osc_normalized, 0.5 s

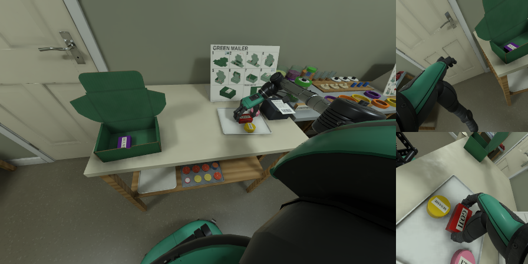R 442 -543 20, -1 2 -100, 31 95 1, 70, tips 15 4 124, 24 88 125, 7 89 125, -10 40 61, -21 39 55. L 433 328 172, 13 -16 -98, -97 19 -17, 96, tips 16 36 106, 21 -130 107, 4 -130 108, -13 -131 105, -31 -125 83. Base. Head -30 42. Camera 130 -42 483, 55 -37 -75, -50 -87 7

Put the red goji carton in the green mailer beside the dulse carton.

[-0.001, 0.007, 0.119, 0.000, 0.000, 0.000, -0.14, 0.000, 0.000, 0.000, 0.000, 0.000, 0.000, 0.001, -0.001, 0.007, 0.001, 0.004, -0.025, -0.005, 0.007, -0.016, 0.000, 0.000, 0.000, 0.000, 0.000, 0.000, -1.00, 0.000, 0.000, 0.000, 0.000, 0.000, 0.000, 0.000, 0.000, 0.000, 0.000, 0.000, 0.000, 0.000, 0.000, 0.000, 0.000, 0.000, 0.000, 0.000, 0.000]
